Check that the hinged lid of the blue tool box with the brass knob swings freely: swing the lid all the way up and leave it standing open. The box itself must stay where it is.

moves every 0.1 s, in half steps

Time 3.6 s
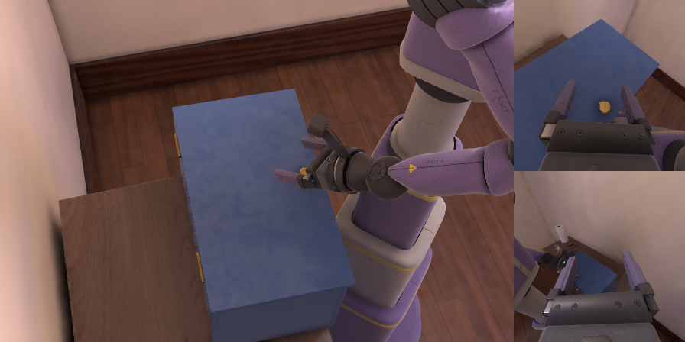C558 R521638470447507416415495553068e595660498 L524724396432554550560501580068e593660359

L543528511495502486500
L516508502
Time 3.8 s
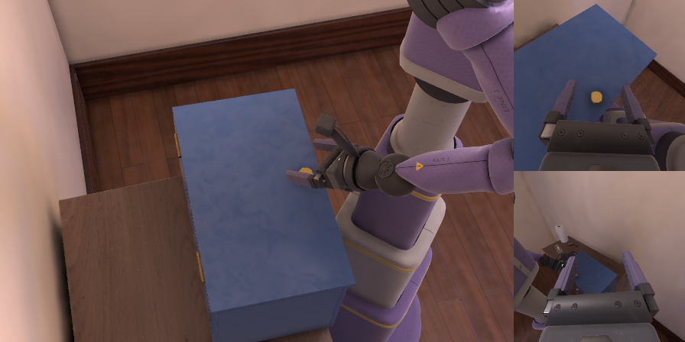C558 R521638470447507416415495553068e595660498 L527727397434557549560500580068e594659359

L505502497500502498500
L501500496
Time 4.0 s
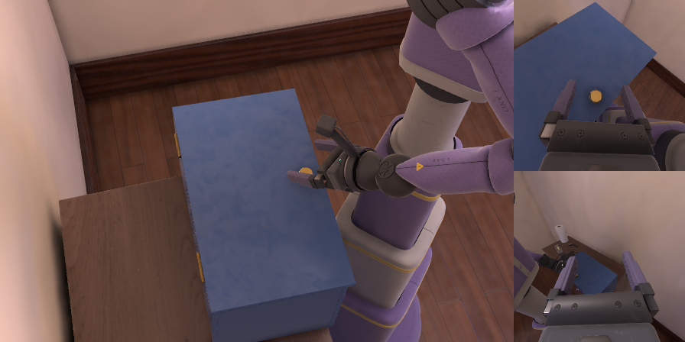C558 R521638470447507416415495553068e595660498 L527727397435557549560500580068e594659359

hold
L501504496500500500497
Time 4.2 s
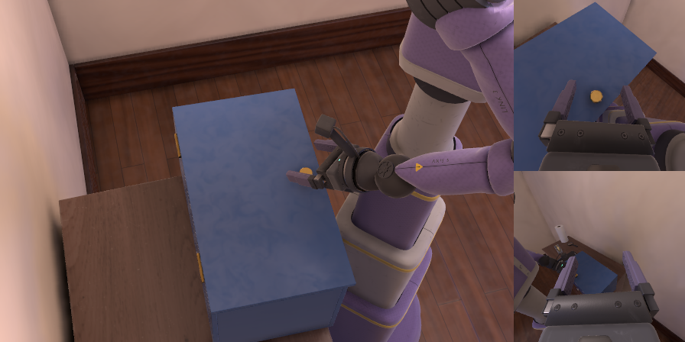C558 R521638470447507416415495553068e595660498 L527727397435557550561500580068e594659359

L501518496
L501528496
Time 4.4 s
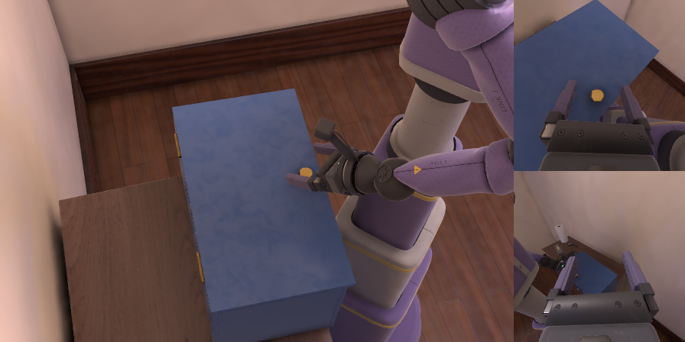C558 R521638470447507416415495553068e595660498 L527729397435557550560500580065e594660360

L503532497500500500497
L503528497500500500497
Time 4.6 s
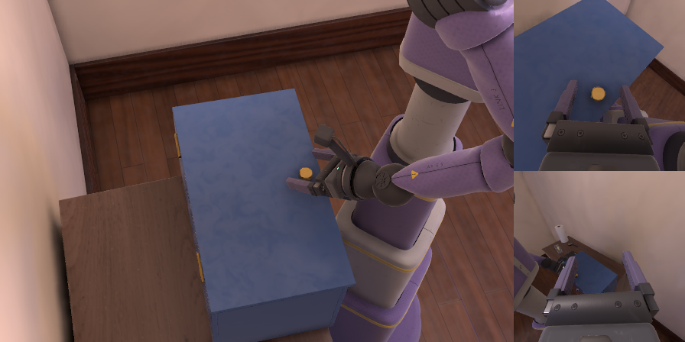C558 R521638470447507416415495553068e595660498 L527733396435557550561500580062e593662364

L501522496500500500497
L500512498500500500497
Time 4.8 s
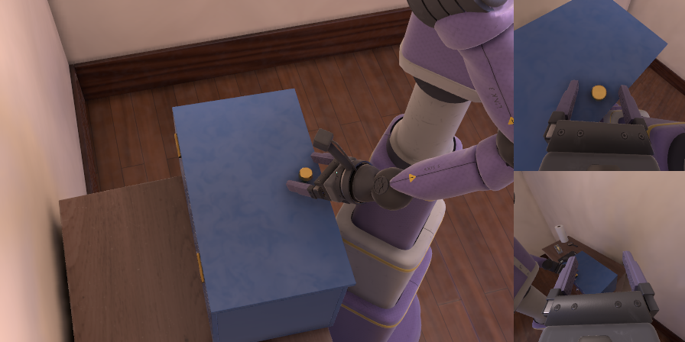C558 R521638470447507416415495553068e595660498 L527735396435557550561500580059e592664366

L500504498498500500497
L502502499498500500497
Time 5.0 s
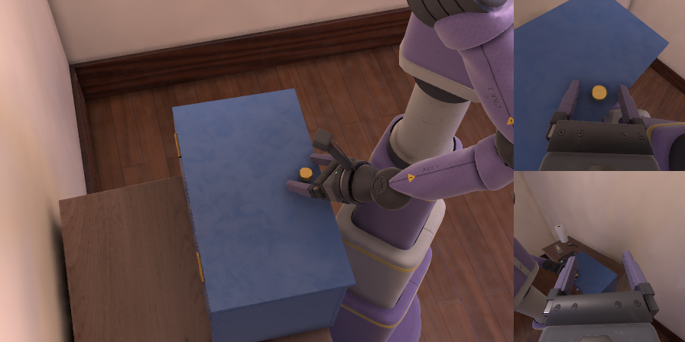C558 R521638470447507416415495553068e595660498 L527735396435557549561500580056e592664366

L503500497500500500497
L501500496500500500497
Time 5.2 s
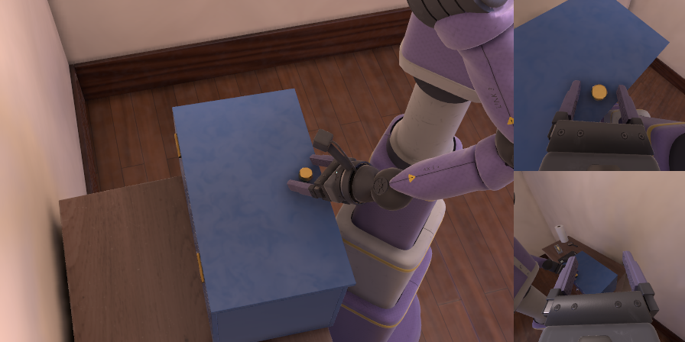C558 R521638470447507416415495553068e595660498 L527735396435557549561500580053e592664366

L500500498500500500497
L500500498500500500497
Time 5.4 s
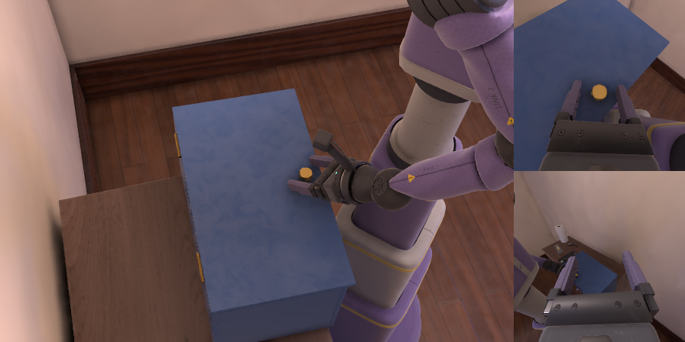C558 R521638470447507416415495553068e595660498 L527736396435558549561500580050e592664366

L502498499500500500497
L502498499500500500497
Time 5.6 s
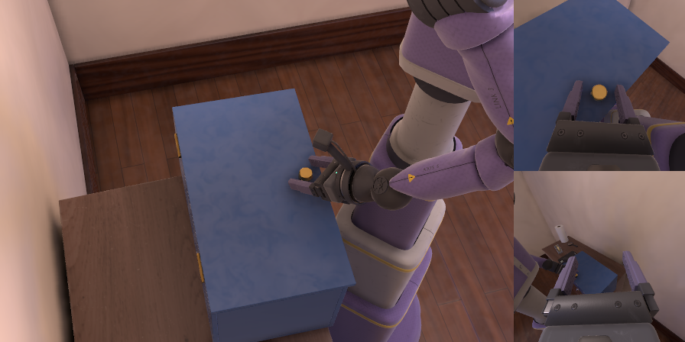C558 R521638470447507416415495553068e595660498 L527735396435558549561501580047e592664366

L502500499500500500497
L500500498502500500497
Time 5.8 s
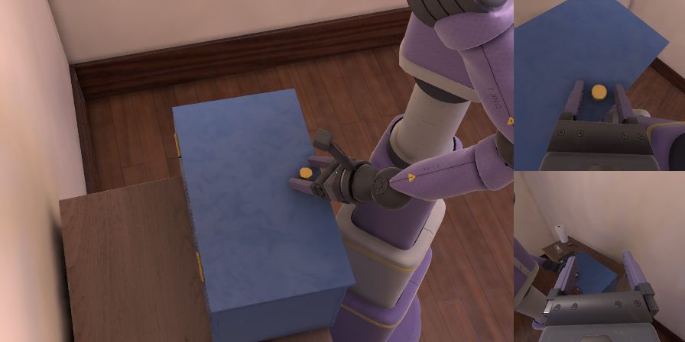C558 R521638470447507416415495553068e595660498 L527735396435558549561500580044e592664366

L500500498502500500497
L500500498500500500497
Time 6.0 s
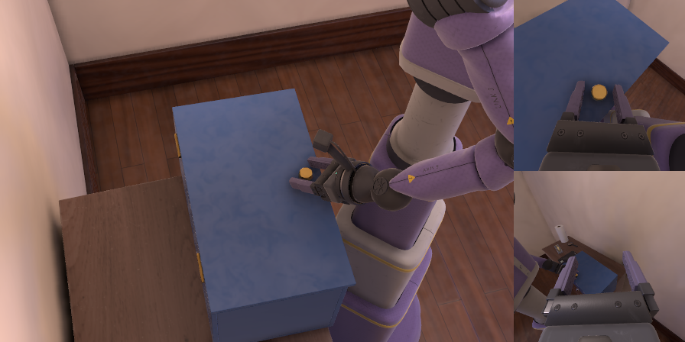C558 R521638470447507416415495553068e595660498 L527735396435557550561500580043e592664366

L500498498500500500497
L503498497500500500497
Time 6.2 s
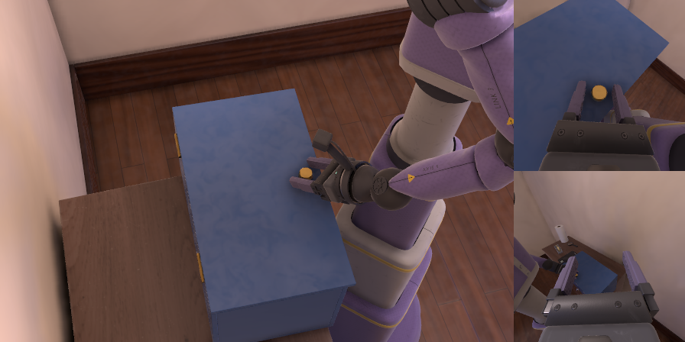C558 R521638470447507416415495553068e595660498 L527735396435557550561500580038e592664366

L503500497500500500497
L500500498500500500497
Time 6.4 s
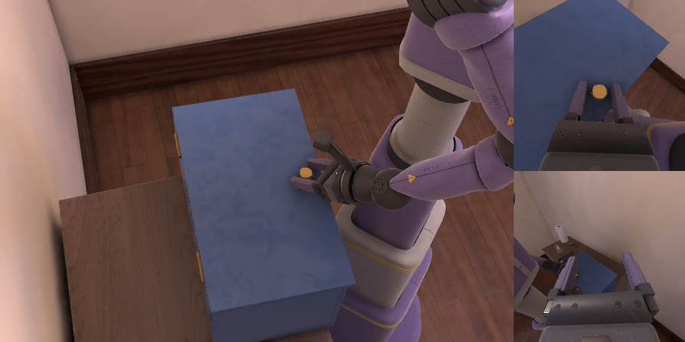C558 R521638470447507416415495553068e595660498 L527735396435557550561500580035e592664366

L500500498500500500497
L500500498500500500497
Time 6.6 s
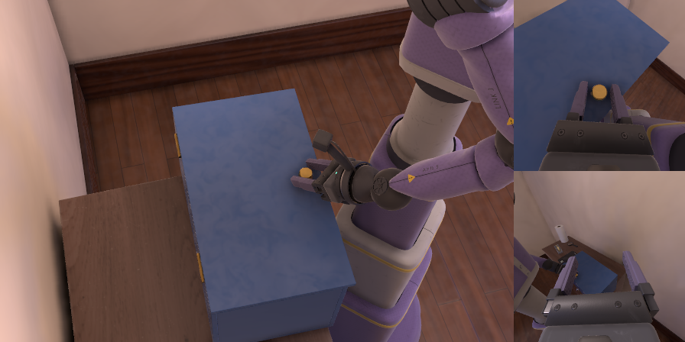C558 R521638470447507416415495553068e595660498 L527735396435558549561500580032e592664366

L502500499500500500497
L502498499500500500497
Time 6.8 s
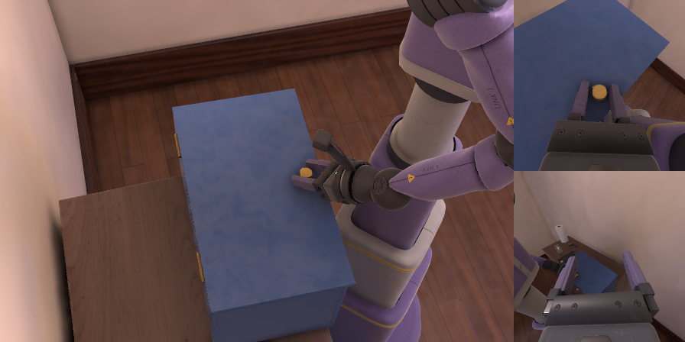C558 R521638470447507416415495553068e595660498 L527735396435558549561500580029e592664366

L500498498500500500497
L500500498500500500497
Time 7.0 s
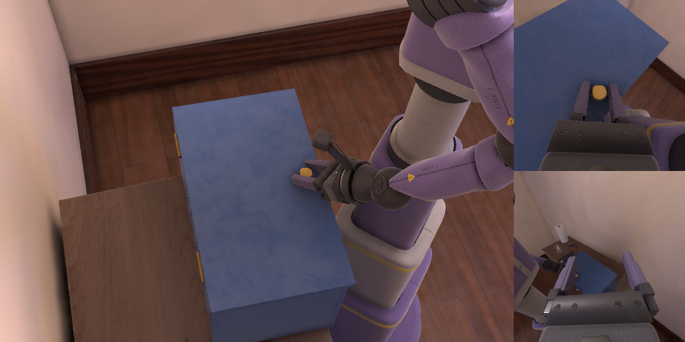C558 R521638470447507416415495553068e595660498 L527735396435558549561500580026e592664366

L503500497500500500497
L503500497500500500497
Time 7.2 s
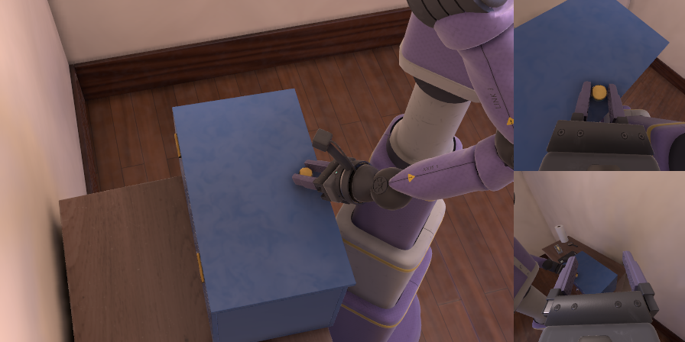C558 R521638470447507416415495553068e595660498 L527735396435558549561500580025e592664366

hold
L501496496500500498497
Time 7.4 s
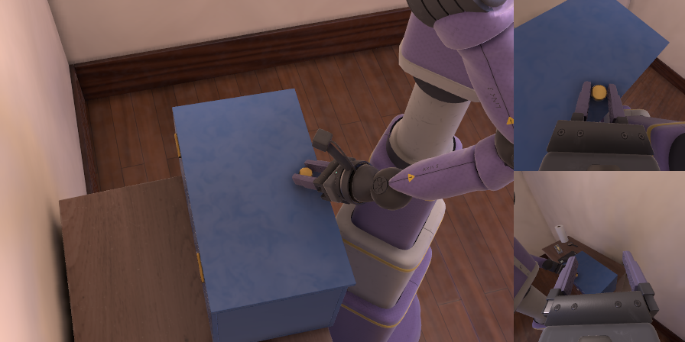C558 R521638470447507416415495553068e595660498 L527735396435558549561500580025e592664366

L499484496502498492500
L493470494506496485500
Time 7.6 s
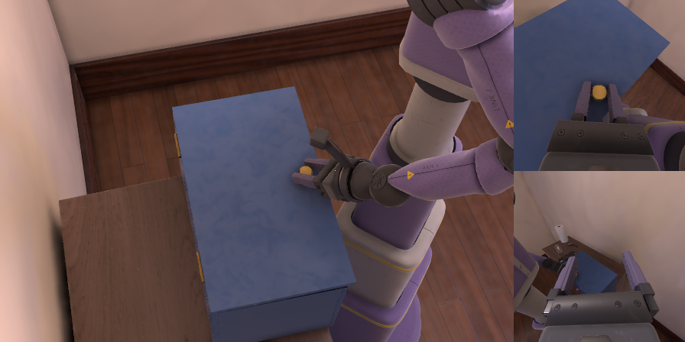C558 R521638470447507416415495553068e595660498 L527733396437560549560497580025e591663363

L489458493509494480500
L485450494510488478500
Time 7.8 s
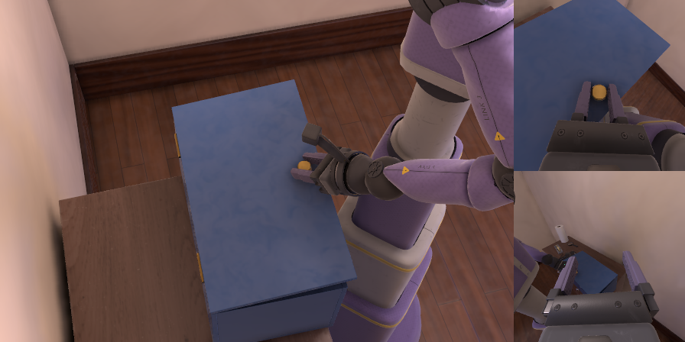C558 R522638470447507416415494553068e595660498 L526728396441564549556489582025e587659352

L479446493508482475500
L475446492506478475500
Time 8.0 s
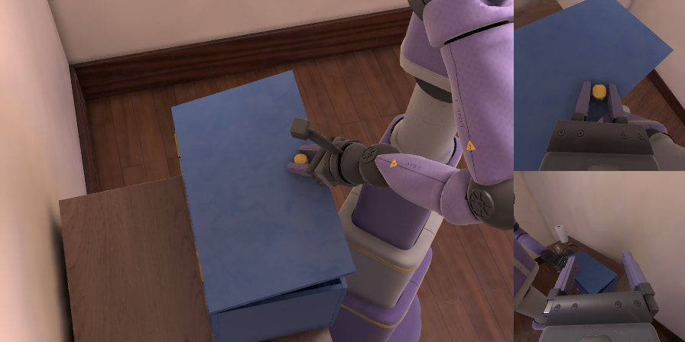C558 R521638470447507416415494553068e595660498 L524724395443567547551484584025e576654340

L473450491504474476497
L471454491503472478500
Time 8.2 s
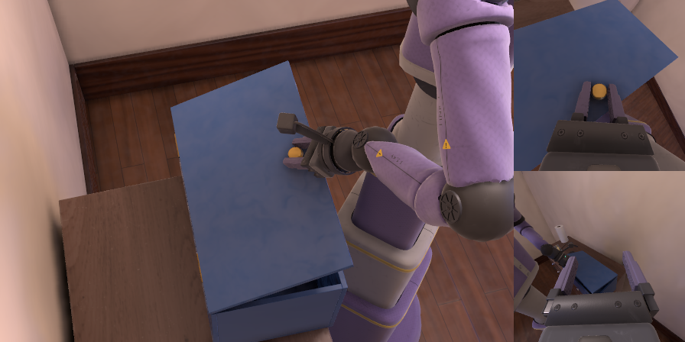C558 R521638470447507416415495553068e595660498 L521717394446574541538477590025e566649335

L469458492500470482500
L467460492498470483500
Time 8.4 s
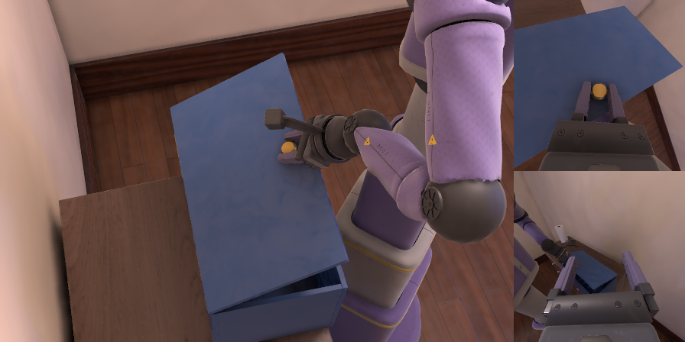C558 R521638470447507416415495553068e595660498 L518712393448578535525475593025e560646332

L463462491494470482500e459494498
L461464490492470484500e458498502
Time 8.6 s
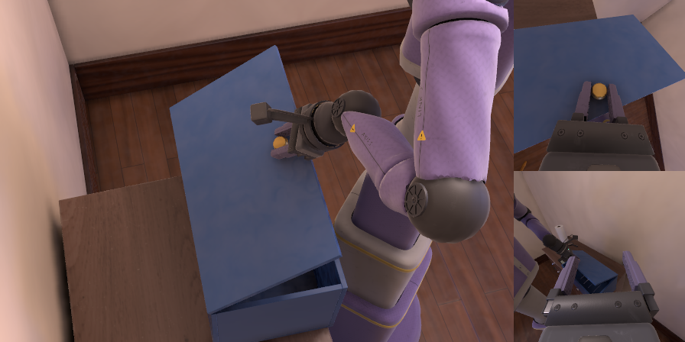C558 R521638470447507416415494553068e595660498 L514708392451583527513477596025e556645332

L457466489489470485500e453504507
L454466486487472484500e450508510
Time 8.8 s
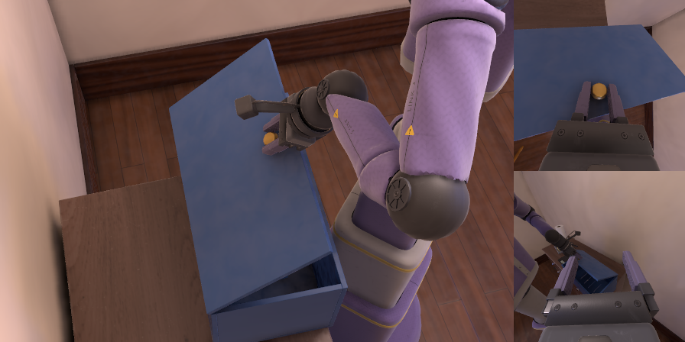C558 R521638470447507416415495553068e595660498 L510704391454587517501481598025e550645332

L448466485485472484500e447510516
L440468483483474485500
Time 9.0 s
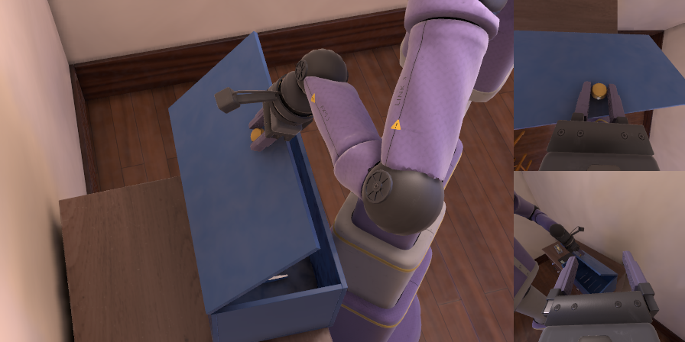C558 R521638470447507416415495553068e595660498 L505700390458591507489488599025e544646334

L429468480483478485500
L421470478485484486500
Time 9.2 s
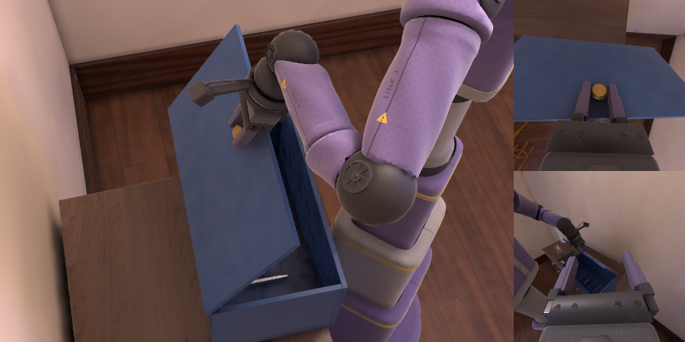C558 R521638470447507416415495553068e595660498 L497697388464593498482495598025e538646337

L415476477488490489500
L415484477494494492500
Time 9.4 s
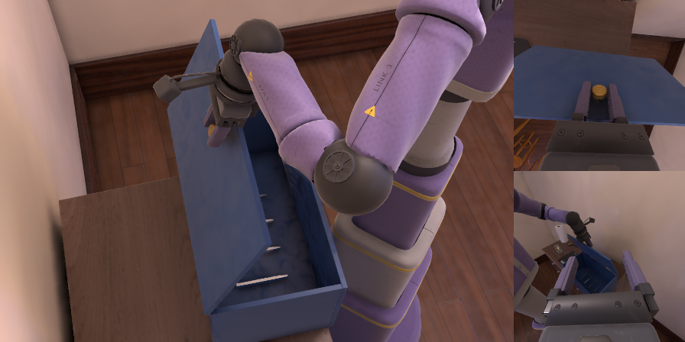C558 R521638470447507416415495553068e595660498 L488694386468594493479500598025e532646340

L421492478499498496500
L426498482
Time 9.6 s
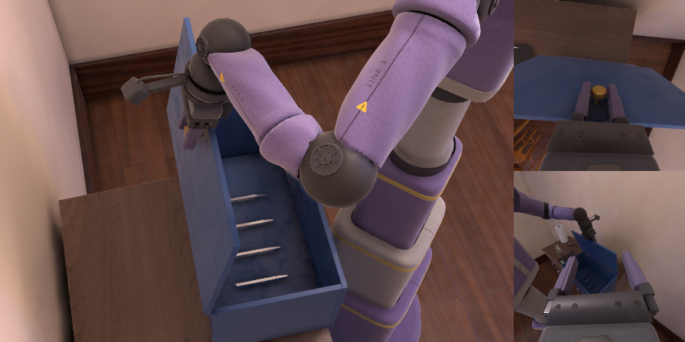C558 R521638470447507416415495553068e595660498 L479693384470595493478501598025e528646342

L434504484502500500500
L446506486
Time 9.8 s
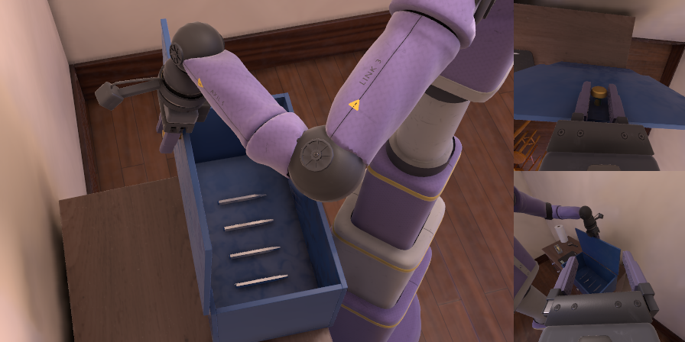C558 R521638470447507416415495553068e595660498 L474694382470595493478501598025e526646344

L459506490
L475506492500498502510
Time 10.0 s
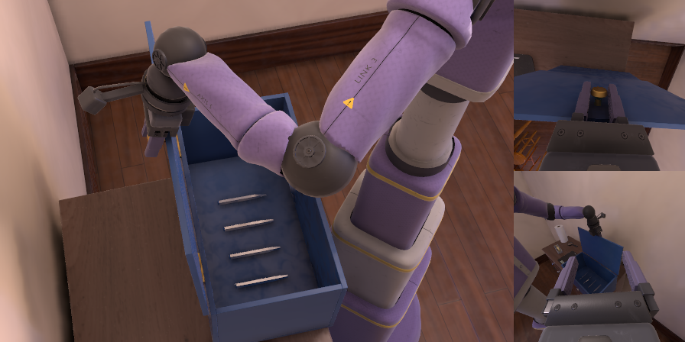C558 R521638470447507416415495553068e595660498 L468694381471595493478500598025e524647346

L491502496
L499500498500500502500
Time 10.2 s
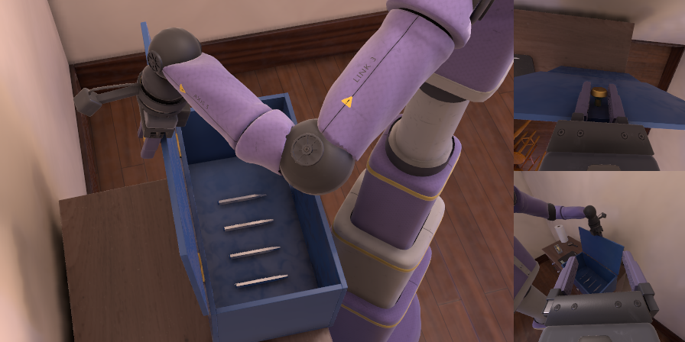C558 R521638470447507416415495553068e596660498 L467695381471595493478501597032e524647347

hold
L502500500
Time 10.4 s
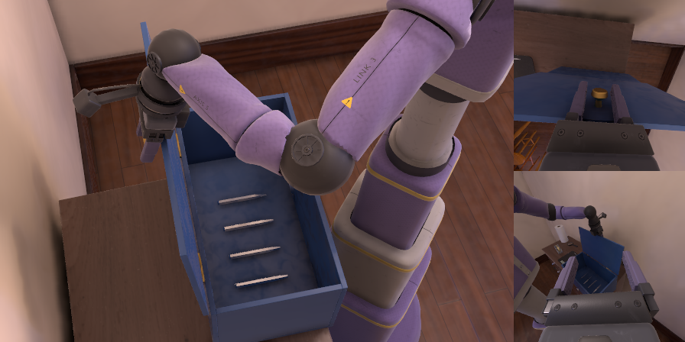C558 R521638470447507416415495553068e596660498 L467695380470595493478501598035e524648347

hold
L498496500499500506509
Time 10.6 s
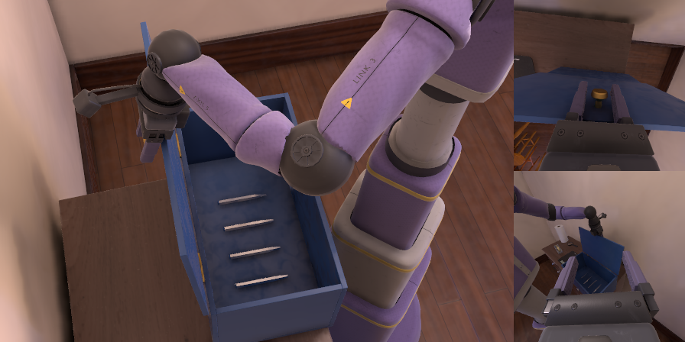C558 R521638470447507416415495553068e596660498 L467695381470595493478500598035e524648347

L484490496495500519500
L473488493495500530504
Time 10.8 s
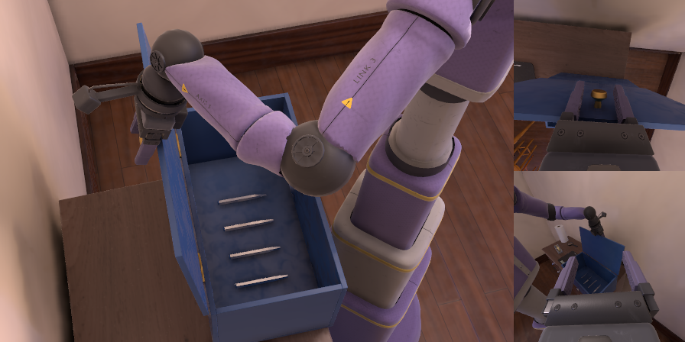C558 R521638470447507416415495553068e596660498 L464694380461592491478500597048e524648346

L469484492494500533500e506510501
L473482493492500533504
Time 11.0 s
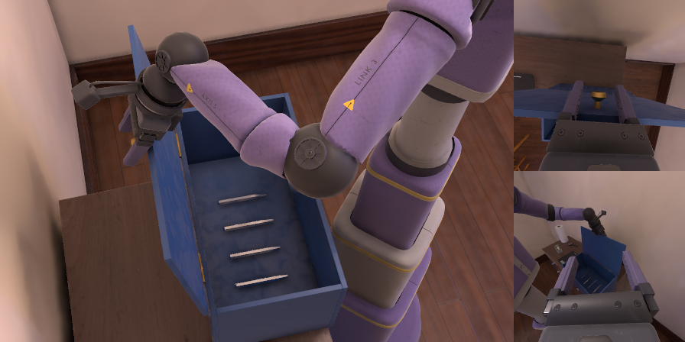C558 R521638470447507416415495553068e596660498 L460692379450586489478500597052e525648346

L479482495493500529500
L483486496494500523500
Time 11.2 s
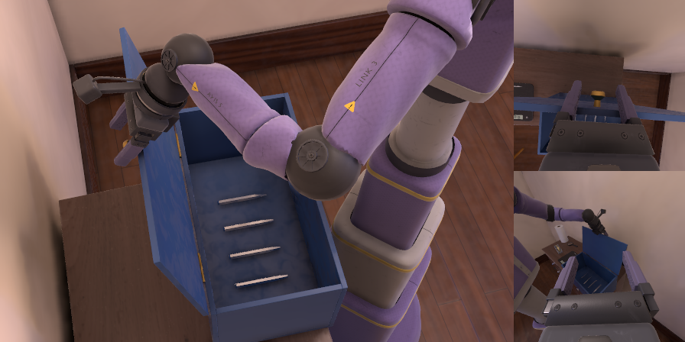C558 R521638470447507416415495553068e596660498 L457691378442580486478500597052e525649346

L486488497496500517500
L492492498497502512500
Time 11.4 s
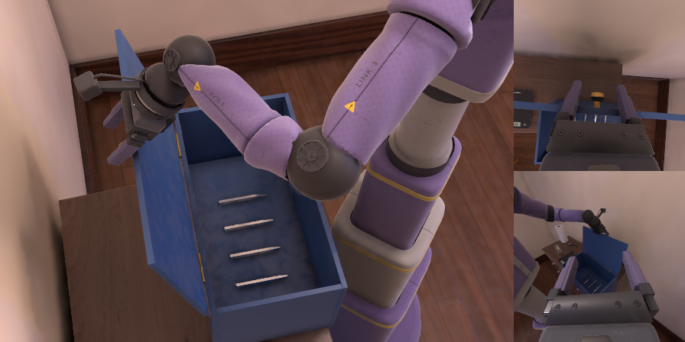C558 R521638470447507416415495553068e595660498 L455690378438577485478500598052e526649346

L500494500499502506500
hold
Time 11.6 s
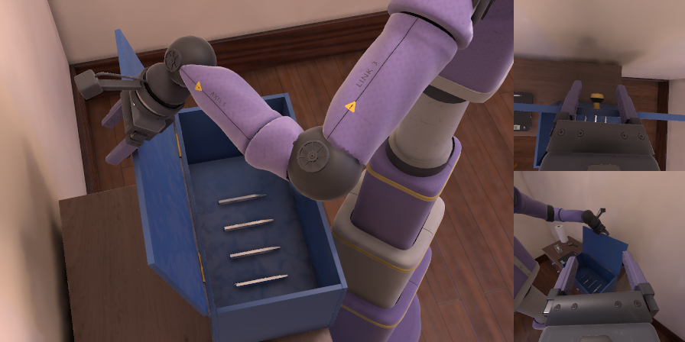C558 R521638470447507416415495553068e595660498 L455690378436576486478500598052e526649346

L504498499
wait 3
L506498500
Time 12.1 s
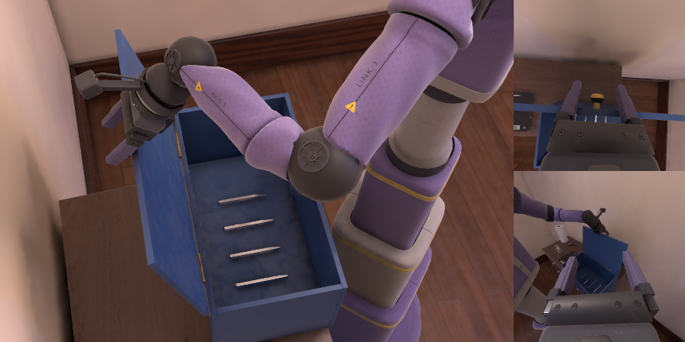C558 R521638470447507416415495553068e595660498 L455690378436576486478500598052e526649346

hold
hold
hold
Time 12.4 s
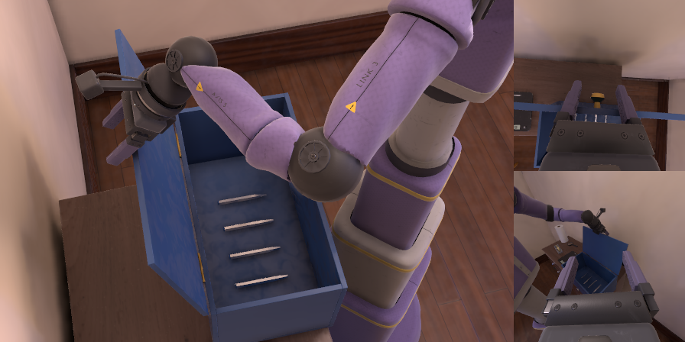C558 R521638470447507416415495553068e595660498 L456690378436576486478500598052e526649345

L518476502500498502505
L533456506499498506513
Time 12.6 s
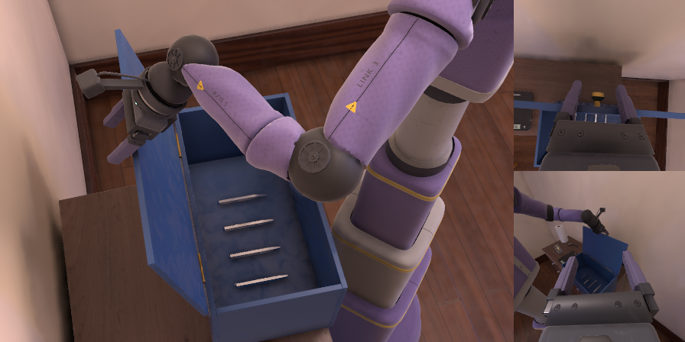C558 R521638470447507416415495553068e595660498 L457688378436575485478500598053e526648344

L549442510497500512500
L559434513498500516503e512476478
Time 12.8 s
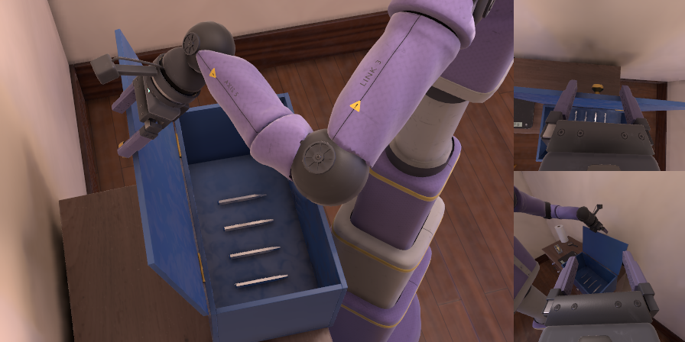C558 R521638470447507416415495553068e596660498 L461682379433573485478500598065e527645342

L566434515496500516500e511480482
L568438515496500516500e507484487
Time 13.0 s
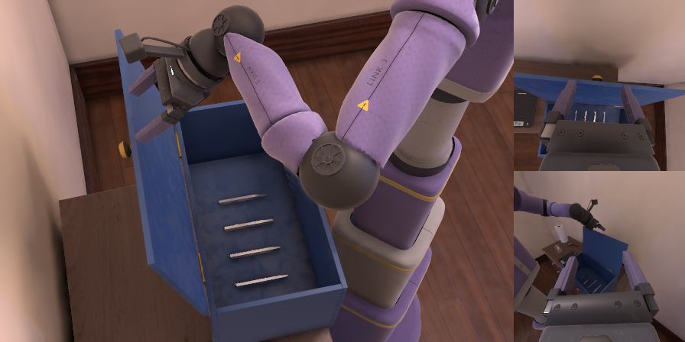C558 R521638470447507416415495553068e596660498 L466676381430569484478500598068e529642339

L561450511498498510500
L548464508499498506500
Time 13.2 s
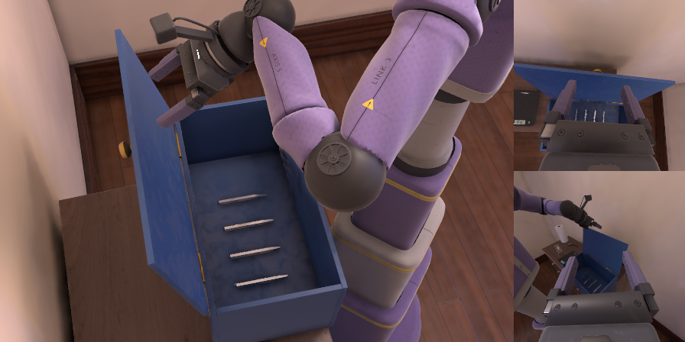C558 R521638470447507416415495553068e595660498 L475669383426565483478500597068e529640338

L528480505
hold
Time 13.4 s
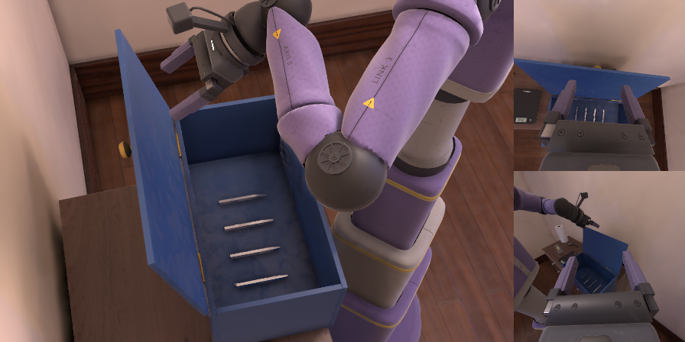C558 R521638470447507416415495553068e595660498 L478667383425564483478499597068e529640338

hold
hold
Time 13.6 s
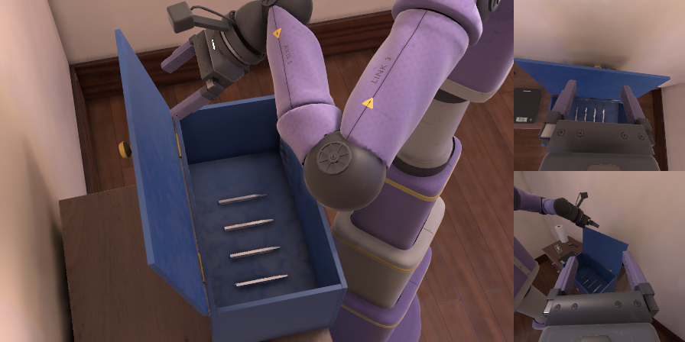C558 R521638470447507416415495553068e595660498 L478667383425564483477500597068e529640338

hold
hold
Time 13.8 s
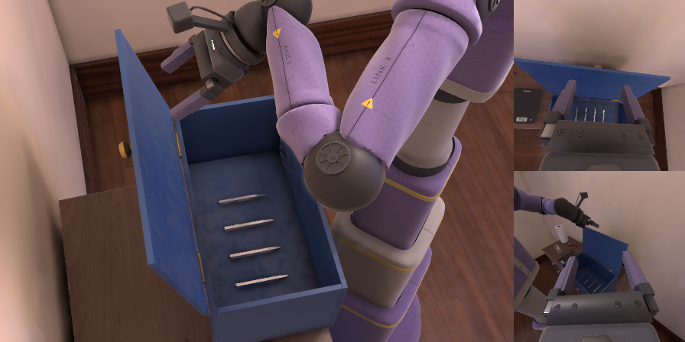C558 R521638470447507416415495553068e595660498 L478667383425564483477500597068e529640338

hold
hold
